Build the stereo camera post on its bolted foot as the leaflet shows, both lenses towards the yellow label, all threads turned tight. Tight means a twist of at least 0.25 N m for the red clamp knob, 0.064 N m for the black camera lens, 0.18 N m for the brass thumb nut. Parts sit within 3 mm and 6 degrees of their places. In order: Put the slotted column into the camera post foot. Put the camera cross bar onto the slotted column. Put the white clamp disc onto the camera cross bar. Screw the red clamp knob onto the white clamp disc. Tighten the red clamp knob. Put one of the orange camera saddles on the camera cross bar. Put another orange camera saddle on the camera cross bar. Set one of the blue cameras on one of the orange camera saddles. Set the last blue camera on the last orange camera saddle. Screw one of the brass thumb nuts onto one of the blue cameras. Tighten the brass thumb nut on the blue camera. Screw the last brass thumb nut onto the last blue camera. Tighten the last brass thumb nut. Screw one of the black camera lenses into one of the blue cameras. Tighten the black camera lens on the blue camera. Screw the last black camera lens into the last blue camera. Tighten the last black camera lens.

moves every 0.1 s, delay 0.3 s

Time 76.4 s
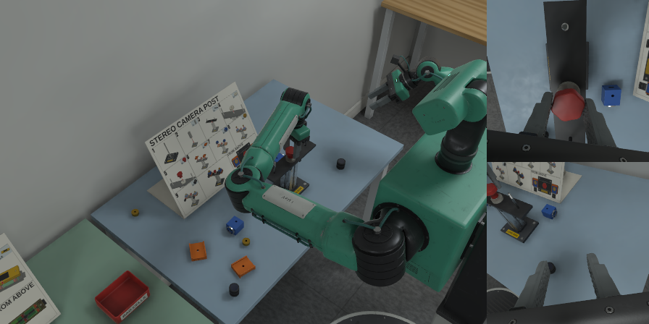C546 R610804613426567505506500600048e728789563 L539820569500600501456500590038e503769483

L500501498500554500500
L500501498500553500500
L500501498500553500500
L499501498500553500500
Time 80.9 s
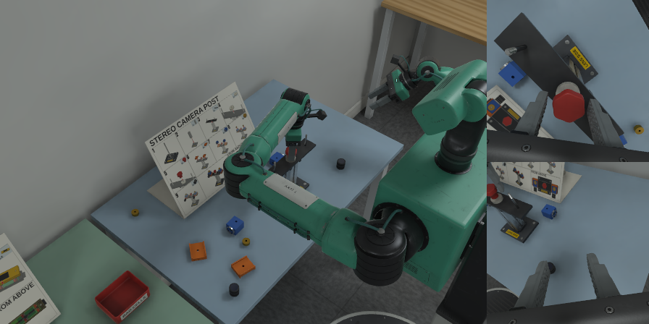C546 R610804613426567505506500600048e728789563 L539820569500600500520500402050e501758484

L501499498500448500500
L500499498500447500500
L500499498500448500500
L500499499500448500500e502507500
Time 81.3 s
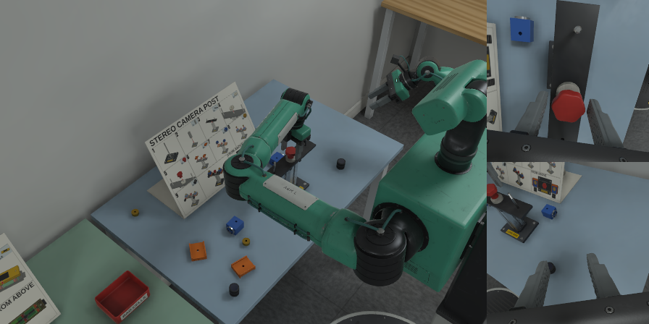C546 R610804613426567505506500600048e728789563 L539821569500600500584500445050e501760484

L500499499501448501500
L500499498500449501500
L500499498500448500500
L500499499500447500500
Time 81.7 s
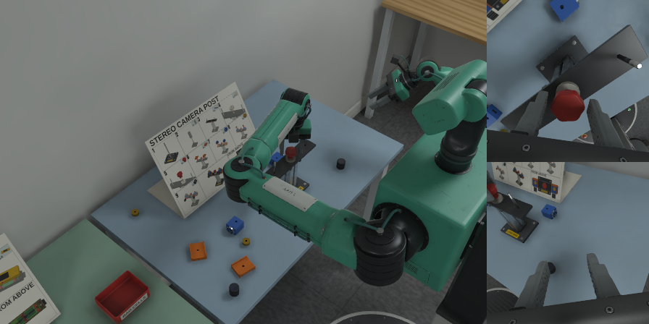C546 R610803613426567505506500600048e728789563 L539820569500600500598499522050e501762484

L500499499500449500500
L501499498500448500500
L501499498500448500500e503510500
L500499499500447501500
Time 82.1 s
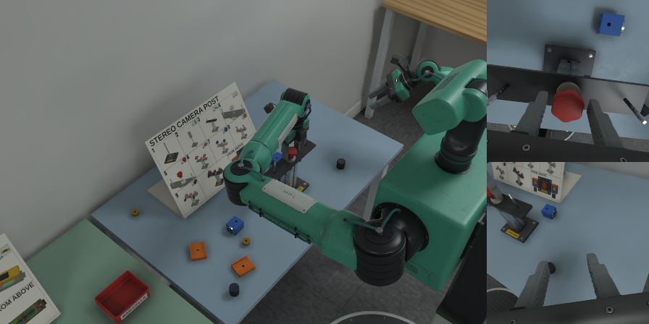C546 R610804613426567505506500600048e728789563 L539820569500600500552500585050e502764483

L500499499500448501500
L500499499500448500500
L501499498500458500500
L500499498500476500500
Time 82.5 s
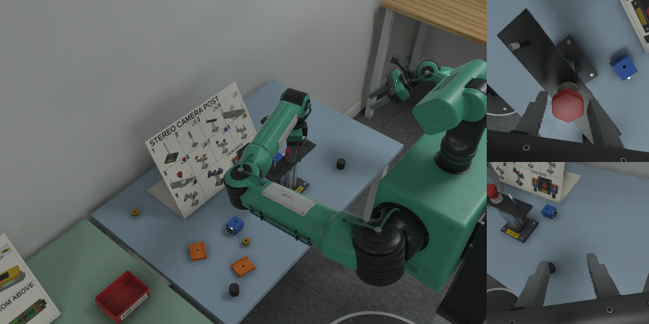C546 R610804613426567505506500600048e728789563 L539820569500600500475500597050e503768483

L500499498500489500500
hold
hold
L500499499500500500476
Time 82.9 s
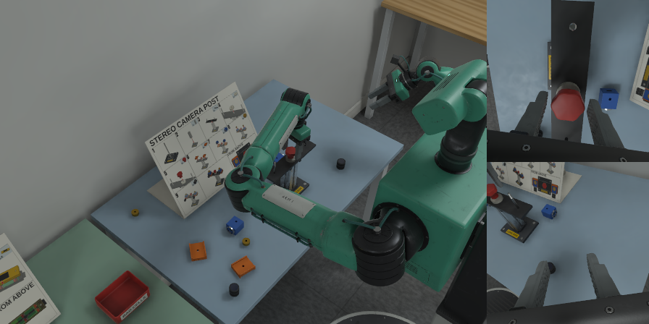C546 R610804613426567505506500600048e728789563 L539820569500600500430500572050e503770483

hold
hold
hold
L500499499501504500500
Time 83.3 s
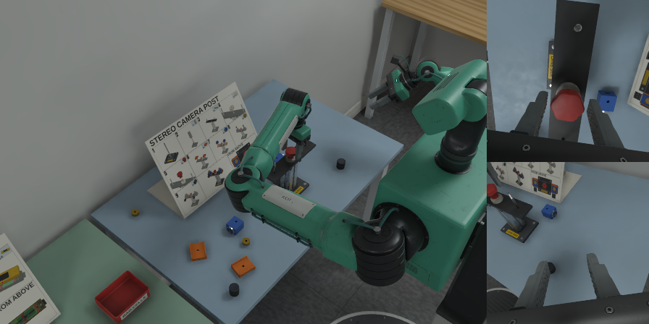C546 R610804613426567505506500600048e728789563 L539820569500600500429500571039e503770483

L500499499501523500500
L500499499500543500500
L500499499500551500500
L500499499501553500500
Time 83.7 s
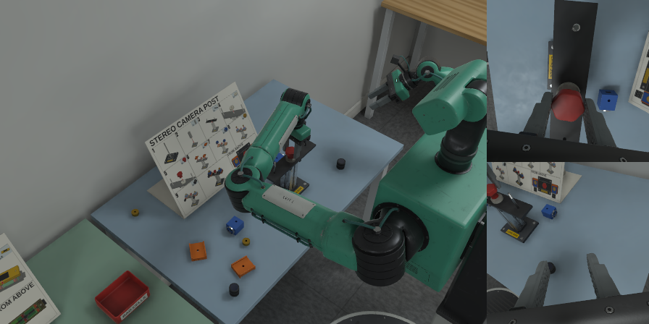C546 R610804613426567505506500600048e728789563 L539820569501600500441500581038e503769483

L500499499501553500500
L500499499500552500500
L500499499501553500500
L500499499501553500500
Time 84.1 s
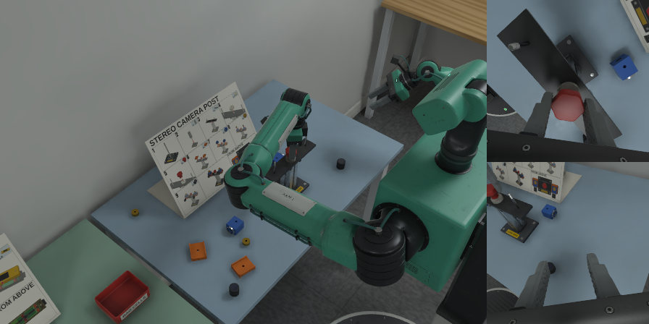C546 R610804613426567505506500600048e728789563 L539820569500600500516500599038e502766483

L500500499500552500500
L500500499500552500500
L500500499500552499500
L500500499500553499500
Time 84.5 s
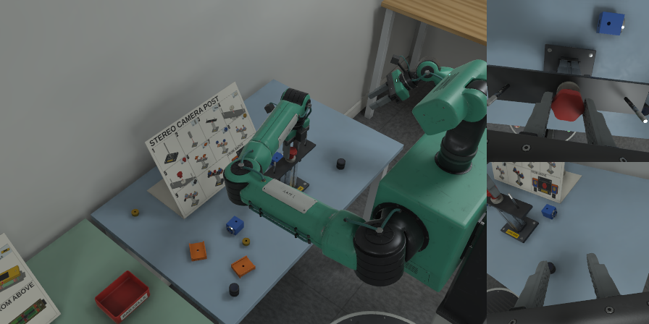C546 R610803613426567505506500600048e728789563 L539820569500600500582500557038e502763484

L500500499501553500500
L500500499501552499500
L500500499500553499500
L500500499500553499500
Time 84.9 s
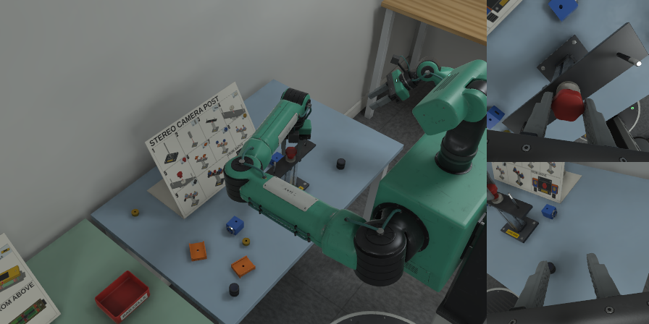C546 R610804613426567505506500600048e728789563 L539820569500600500598501480038e501760484

L500500499500553499500
L500500499500553500500
L500500499500553500500
L500500499499552500500
